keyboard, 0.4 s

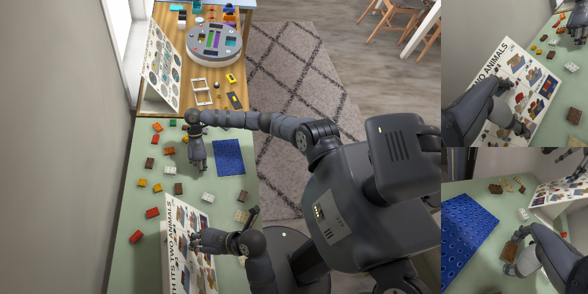R -2 1129 662, 1 100 0, 22 0 -98, 59, tips 15 10 124, 24 83 125, 6 84 125, -10 40 66, -21 39 59. L 48 957 260, 0 100 0, 94 0 -34, 96, tips 15 12 123, 21 -106 124, 4 -106 125, -13 -107 122, -28 -104 102. Base. Camera 1159, 6 83 55, 100 -8 0

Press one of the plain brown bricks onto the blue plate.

R> f6 x11 thumb 0 6 0 index 0 -7 0 middle 0 -6 0
